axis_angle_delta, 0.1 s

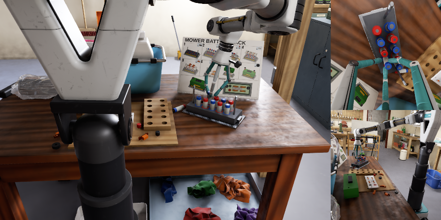R 647 -332 93, -2 20 -98, -21 96 20, 22, tips 0 -20 200, 14 7 199, -15 7 200. Base. Camera -447 -154 596, 88 2 -47, 3 -100 0

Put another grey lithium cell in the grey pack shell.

position: -0.1 0.0 -0.7; rotation: -0.10 -0.96 0.27 0.1; gripper: 0.7; thumb: 0.0 0.0 0.0; index: -1.1 -0.2 -0.4; middle: 1.1 -0.1 -0.3
